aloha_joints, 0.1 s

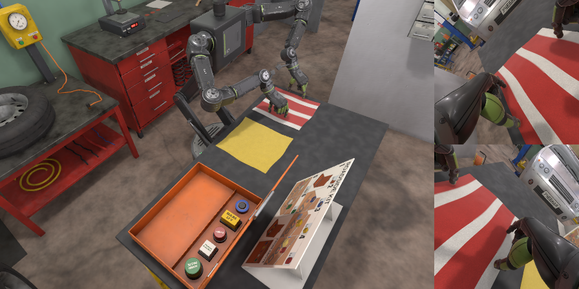R joints 67 41 -84 119 -145 79 -105, 463 -109 29, -1 0 -100, 100 10 -1, 48, tips 15 4 125, 15 89 126, 6 44 73, -10 40 65, -21 39 59. L joints 100 35 -124 117 41 -56 94, 468 104 26, -1 0 -100, -98 18 1, 56, tips 15 3 125, 15 -94 126, 6 -44 75, -10 -40 66, -22 -39 59. Torso joints 392. Base. Camera 879 -1116 932, -44 52 -73, 80 60 -5
[1.743, 0.612, -2.160, 2.045, 0.723, -0.982, 1.637, 0.59, 0.015, 0.003, 0.125, 0.015, -0.094, 0.126, 0.006, -0.044, 0.075, -0.010, -0.040, 0.066, -0.022, -0.039, 0.059, 1.174, 0.721, -1.473, 2.071, -2.523, 1.375, -1.841, 0.50, 0.015, 0.004, 0.125, 0.015, 0.089, 0.126, 0.006, 0.044, 0.073, -0.010, 0.040, 0.065, -0.021, 0.039, 0.059, 0.392, 0.000, 0.000, 0.000]

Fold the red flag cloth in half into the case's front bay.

[1.700, 0.601, -2.163, 2.021, 0.677, -0.974, 1.657, 0.57, 0.015, 0.002, 0.125, 0.015, -0.095, 0.126, 0.007, -0.044, 0.074, -0.010, -0.040, 0.065, -0.021, -0.039, 0.060, 1.146, 0.712, -1.490, 2.049, -2.562, 1.348, -1.831, 0.55, 0.015, 0.000, 0.125, 0.015, 0.093, 0.126, 0.006, 0.044, 0.075, -0.010, 0.040, 0.066, -0.021, 0.039, 0.060, 0.391, 0.000, 0.000, 0.000]
